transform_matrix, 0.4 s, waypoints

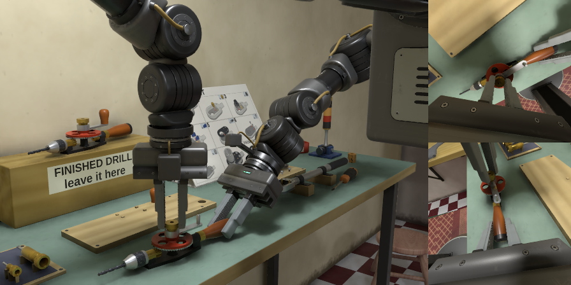R 443 104 725, -2 76 -65, 100 2 -1, 24. L 441 215 769, 0 0 -100, -65 -76 0, 21. Camera -98 621 1033, 72 -66 -20, -68 -74 0
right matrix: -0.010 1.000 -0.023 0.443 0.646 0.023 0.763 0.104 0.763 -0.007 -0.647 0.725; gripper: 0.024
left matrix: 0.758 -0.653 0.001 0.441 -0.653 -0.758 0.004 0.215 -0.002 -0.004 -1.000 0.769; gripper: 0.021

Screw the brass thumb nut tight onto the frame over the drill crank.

right matrix: -0.013 1.000 -0.021 0.444 0.647 0.024 0.762 0.104 0.763 -0.004 -0.647 0.725; gripper: 0.016
left matrix: -0.150 -0.989 -0.005 0.441 -0.989 0.150 -0.001 0.215 0.002 0.004 -1.000 0.768; gripper: 0.011
